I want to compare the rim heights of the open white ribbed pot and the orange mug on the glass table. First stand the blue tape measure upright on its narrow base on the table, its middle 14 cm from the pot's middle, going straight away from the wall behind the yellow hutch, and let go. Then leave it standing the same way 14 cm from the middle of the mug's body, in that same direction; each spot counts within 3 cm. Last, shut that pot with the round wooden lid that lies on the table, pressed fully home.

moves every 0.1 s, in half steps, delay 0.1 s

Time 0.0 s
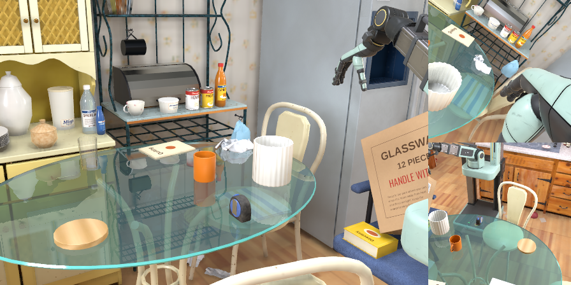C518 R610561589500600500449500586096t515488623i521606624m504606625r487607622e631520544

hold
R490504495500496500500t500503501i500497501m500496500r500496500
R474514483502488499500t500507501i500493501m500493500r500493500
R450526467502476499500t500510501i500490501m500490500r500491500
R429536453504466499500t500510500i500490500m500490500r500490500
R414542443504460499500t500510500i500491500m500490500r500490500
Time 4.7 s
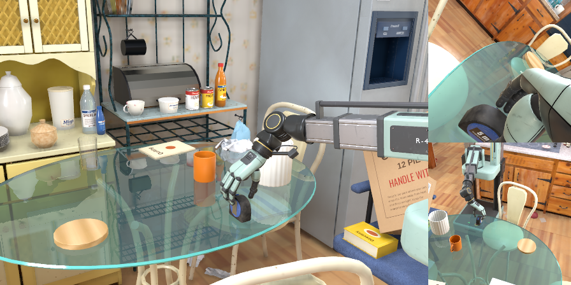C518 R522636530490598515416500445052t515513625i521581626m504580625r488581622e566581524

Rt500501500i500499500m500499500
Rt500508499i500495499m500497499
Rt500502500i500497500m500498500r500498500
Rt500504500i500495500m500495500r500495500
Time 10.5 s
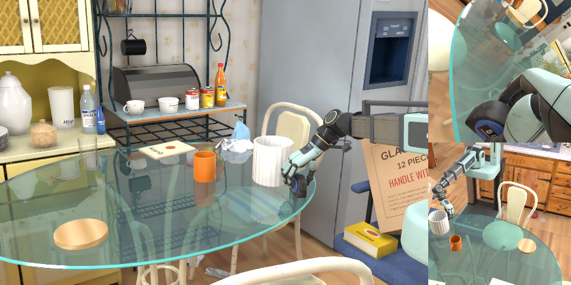C518 R572640571495599516404500471044t515517624i521576625m504576626r487577622e609585552

R501446502
R500436500
R500438500
R500450500
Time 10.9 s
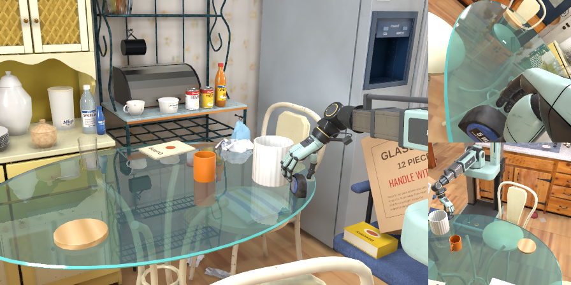C518 R572632571495599516404500471055t515512624i521582625m504582626r487582622e609577552

R501468502
hold
hold
hold
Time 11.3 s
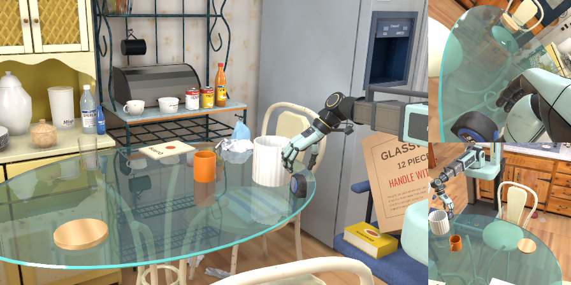C518 R572627571495599516404500471055t515511624i521582625m503582626r487582622e609574552

R500516500500504500500
R500534500500506500500t500503500i500498500m501498500r500498500
R502552499500508500500t500506500i500495500m501494500r500495500
R502560501i500495500
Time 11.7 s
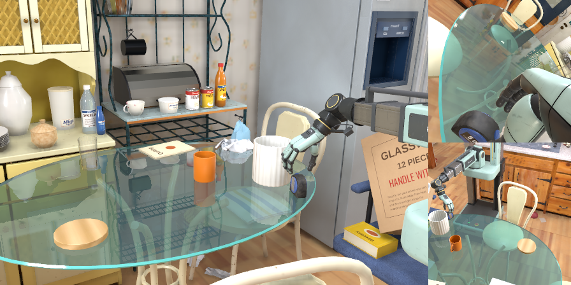C518 R572629571495599516404500472054t515512624i521582625m504582626r487582622e609575551

R502558501t500504500i500498500m500499500
R501548502502502499500t500510498i500495499m500498499
R501530502t500501500i500499500
R500514500t500497500m500499500
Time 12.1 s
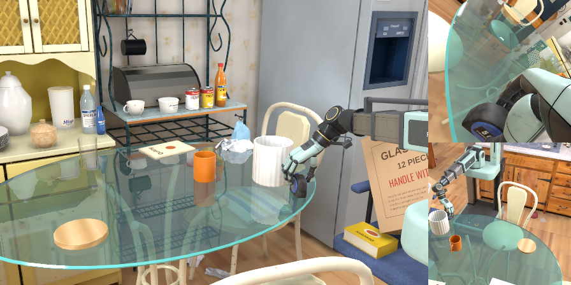C518 R572639571496598517403500475039t515522624i521575625m504577625r487578622e609584551

R500504500500500500500t500495501
Rt500501500i500498500m500499500r500498500
Rt500505500i500495500m500495500r500495500
Ri500495500r500494500
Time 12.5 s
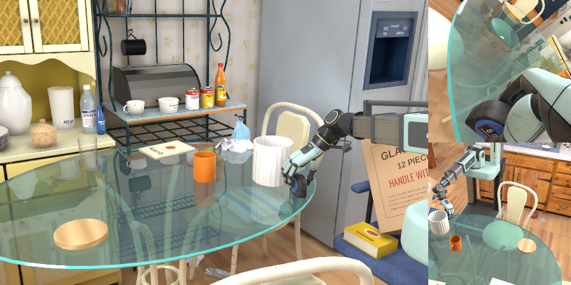C518 R572640571496598517403500475043t515518624i521576625m504576625r487577622e609585551

Rt500504500i500495500m500495500r500494500
Rt500504500i500495500m500495500r500494500
Ri500499500m500495500r500494500
Rt500504500i500501500m500495500r500494500
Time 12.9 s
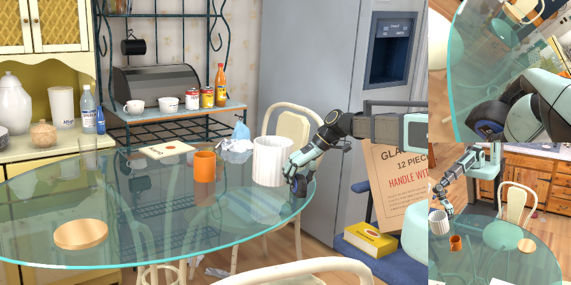C518 R572640571496598517403500475031t515524624i521570626m504569625r487569622e609585551

Rt500504499i500496499m500499499
Rt501512497i500491498m500498498r500497499
Rt501520494i500488497m500496498r500496499
Rt501521494i499489497m500495498
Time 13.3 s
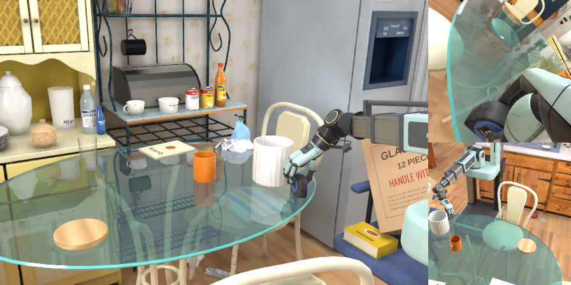C518 R572640571496598517403500475028t516525624i521568625m504567625r487566622e609585551

Rt501521494i499488497m500494499r501496499
Rr501495498
hold
Rm500495498r500496499
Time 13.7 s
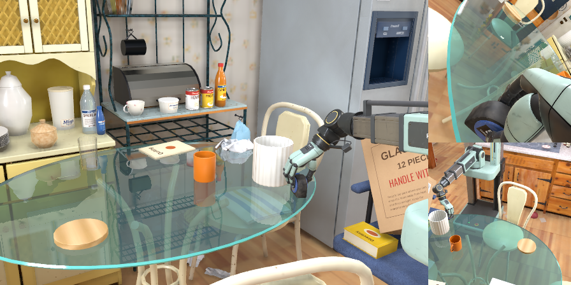C518 R572640571496598517403500475027t516525624i521567625m504567625r487565622e609585551

hold
hold
R498480501
R494460500500502500500
R471442494500506500500
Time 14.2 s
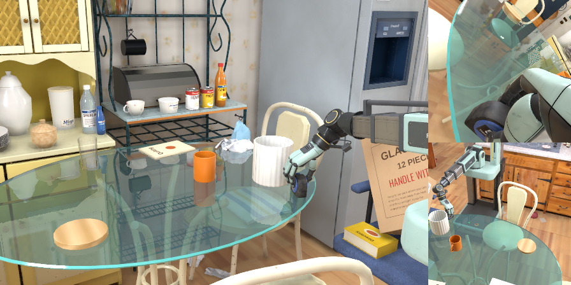C518 R572638571496598517403500475027t516525624i521568625m504567625r487565622e609583551

R443438486500508500500
R412456479500510500500
R392474474500508500500
R380492476501508502500
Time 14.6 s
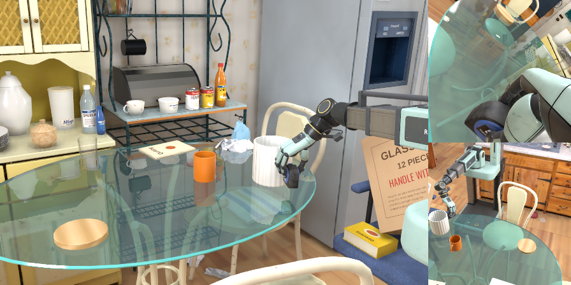C518 R560630569497598517402501480027t516525624i521567625m504567625r487565622e599576547

R373496480501508502500t499521494
R372498491501510502500
R370496500501510502500
R372496512501508502500
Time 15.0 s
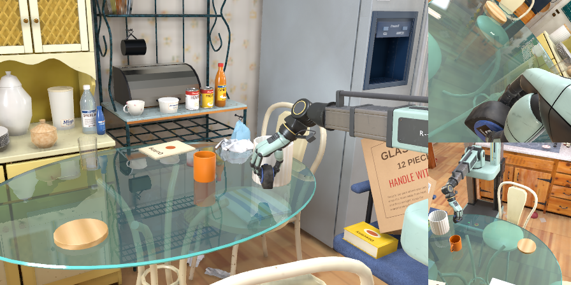C518 R541630566498598517401501484027t516525624i521567625m504567625r487565622e586577545

R374498520501508502500
R380504526499508502500
R389514526499508502500
R417530521500506500500
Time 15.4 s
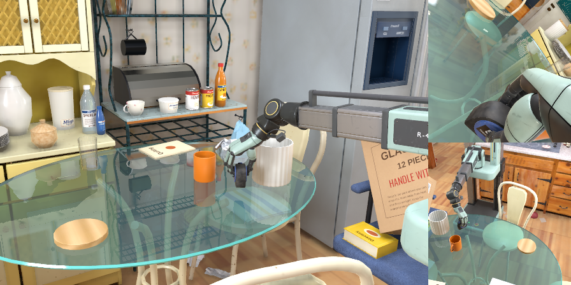C518 R518631570498599517401500490027t516525624i521567625m504567625r487565622e563578549

R446544514
R477548507
R492540502
R500524500
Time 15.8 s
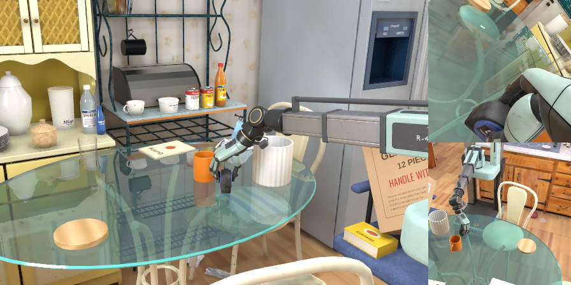C518 R511638572499598518400501491027t516525624i521567625m504567625r487565622e556583551

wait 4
R500500500t499516496i500491498m500497499
Rt499505499i500497500m500499500r500499500
Rt500499500i500501500m500501500r500501500
hold
Ri500501500m500501500r500501500
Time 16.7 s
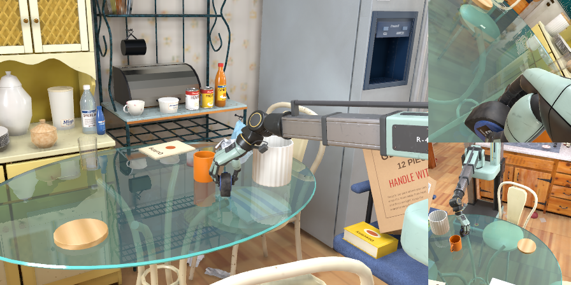C518 R511640572499598518400500491030t516523624i521569626m504568625r487566622e556585551

Rt500499500i500501500m500501500r500501500
Rt500497500i500503500m500503500r500503500
Rt500494500i500506500m500507500r500508500
Rt500495500r500510499
Rt500498500m500504500r500507499
hold
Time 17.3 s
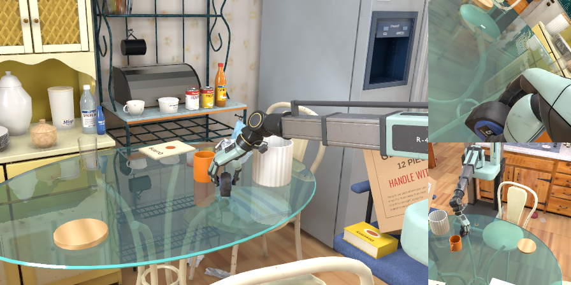C518 R511640572499598518400500491042t515518624i521575626m504575625r487575622e556586551

hold
Rr501500500
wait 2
R502478501t500497500i500503500m500503500r500502500
R500454500t500494500i500507500m500507500r500506500
R492424494498504501500t500492500i500508500m500508500r500508500
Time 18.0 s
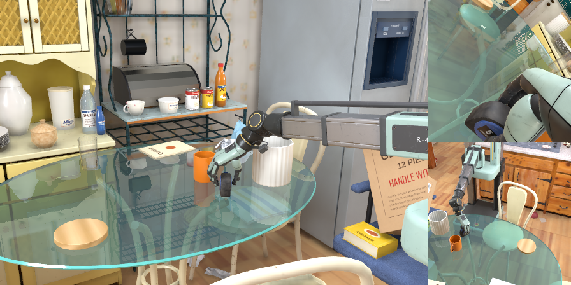C518 R511639572499598518400500491046t515517624i521577626m504577625r488578621e556583551

R479408486496508501500t500499500i501500500m501500500r499500500
R453420464492510502500t500499500i500501500m500501500r500501500
R427444445492512502500t500496500i500504500m500504500r500504500
R405474429492512502500t500492500i500508500m500508500r500508500
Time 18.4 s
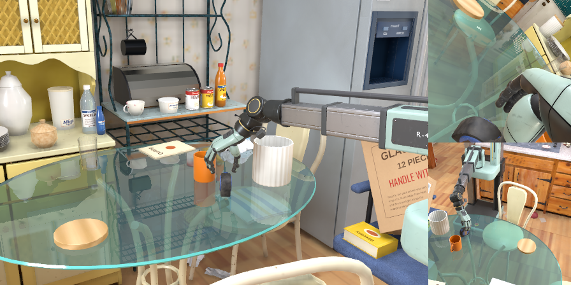C518 R508627570499599516400500495053t515513624i521581626m504581625r487582621e553574549

R396492421494512500500t500490500i500510500m500510500r500510500
R394500419494510502500t500489500i500510500m500510500r500510500
R394504419494510502500m500507500
R396504419494510502500
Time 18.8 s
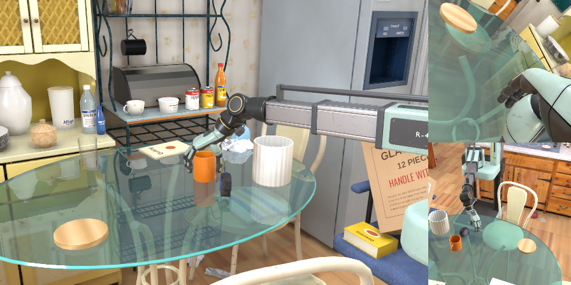C518 R490624555500599512400499502080t515500625i521594626m504594625r487595622e535572536

R396506419494510502500
R396504419494510502500
R394504419492512502500
R394504419492512502500
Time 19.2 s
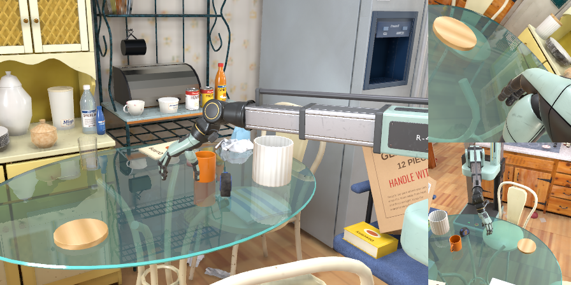C518 R472625542500600509400499508083t515497624i521596626m504596625r487596621e519573524

R396504419492510502500
R396504419494510502500
R396504419494510502500
R396504419494510502500
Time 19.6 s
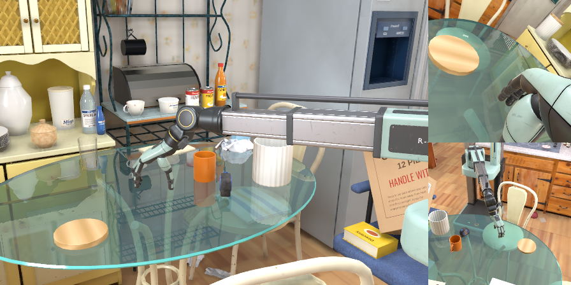C518 R454626528499600505401499515083t515497624i521596626m504596625r487596621e503574513

R396506419494510502500
R396510419494510502500
R396516421494510502500
R397526423494510502500
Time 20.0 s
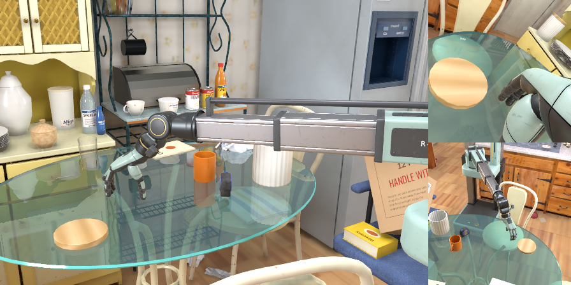C518 R439627516499600502402499520083t515497624i521596626m504596625r487596621e490575505

R401534423492512502500
R408542430492510502500
R418546437494510502500
R435542451496508501500
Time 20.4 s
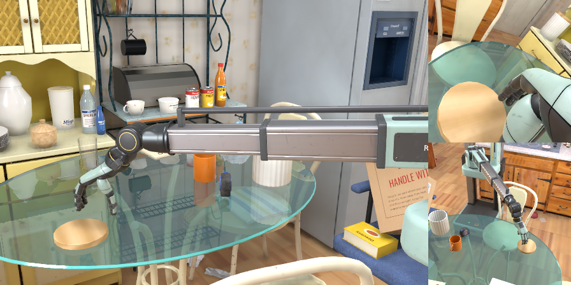C518 R420634501499600498404499527083t515497624i521596626m504596625r487596621e471582492

R453534462
R475520480498504501500
hold
hold
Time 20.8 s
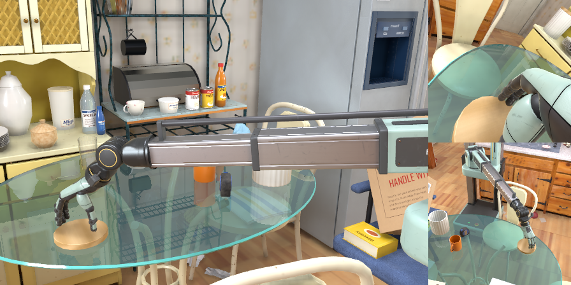C518 R412640495498600497405499530083t515497624i521596626m504596625r487596621e465586487

R500498500
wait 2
Rt500499500i500503499m500501500
Rt500491498i500511495m500507498r500503499
Rt500479493i500519492m500518494r500512496
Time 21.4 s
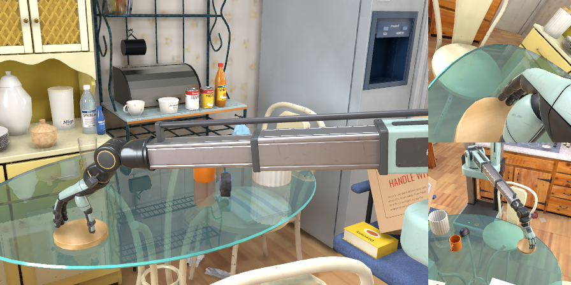C518 R412640495498600496405499530086t515496624i521598625m504597625r487597621e465586487

Rt501472486i500526486m500527487r500519493
Rt502477485i500523486m500525486r500527487
Rt498488490r500519490
Rt499496495m500507495r500511493
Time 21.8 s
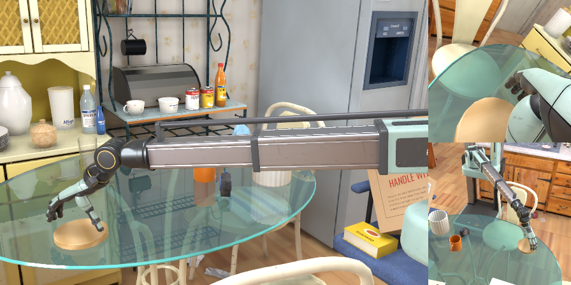C518 R412640495498600496405499530096t516468612i521624611m504624613r487618614e465586487

Rt499499498r500506495
Rt500499498
R502504499
R502516499500498500500
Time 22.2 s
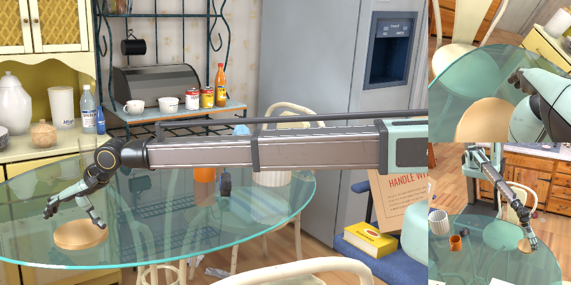C518 R412640495498600496405499530096t515464607i521630607m504630608r487630605e465586487

R501528498
R501536498
R501536498
R502532499
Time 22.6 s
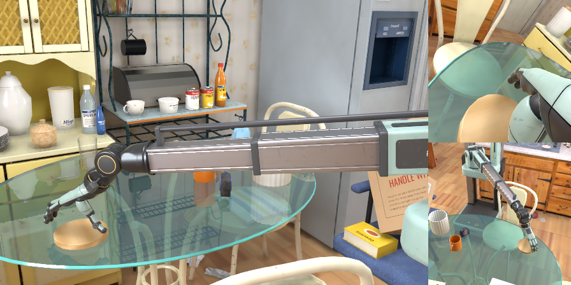C518 R412644495498600496404499529096t515464606i521630607m504630608r487631604e465589487

R500522500
R501512502
hold
hold
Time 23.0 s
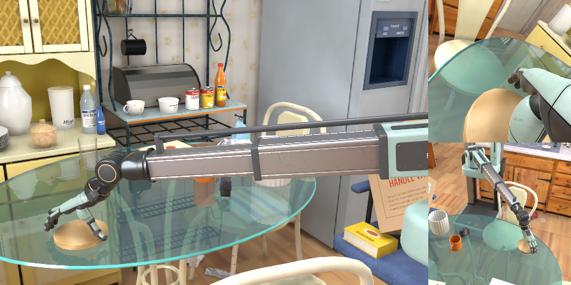C518 R412648495498600496404499529096t515464606i521630607m504630608r487631604e464594487

Rt500503503i500495504m500496503r500496503
Rt500507507i500492507m500493506r500493506
Rt500510508i500489508m500490508r500490508
Rt500510508i500489508m500489508r500490508
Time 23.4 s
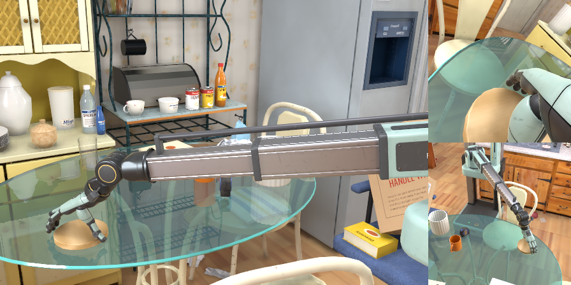C518 R412649495498600496404499529096t515470612i521622614m504624614r487624610e464594487

Rt500507505i500494504m500495504
Rt500497498i500495503m500500499r500501499
Rt500504501i500495502m500496501r500497501
Rt500516506i500489503m500491502r500496502
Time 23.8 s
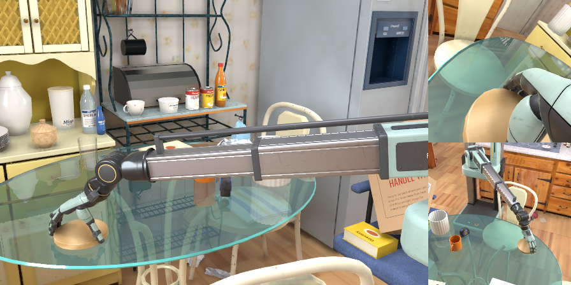C518 R412649495498600496404499529096t515472614i521615619m504620617r487621613e464594487

Rt501528511i499485504m500489503r500495502
Ri499486504r501495502
Rt500529510i499483506m500487505
Rt499529509m501486505
hold
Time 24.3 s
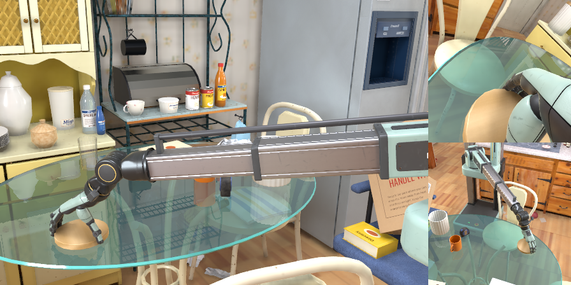C518 R412648495498600496404500529096t516476617i521613620m504618619r487619614e464593487

Rt498528508
Rt498526508
Rt497525507i499484504m501487503
Rt497523507i499485504m501488503
Rt497522507i499486504
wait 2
R500498500
hold
R501496502
R501494502t497520507i499487504r501495502
R501492502
R501490502
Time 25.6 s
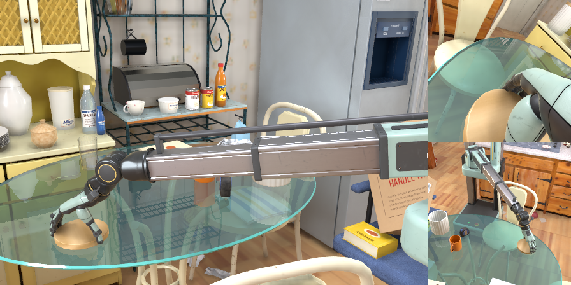C518 R412648495498600496404499529096t515475616i521612620m504618619r488619614e464593487

R502486499m501489503
R502482501
R502476499t499520507r500495502
R501470502
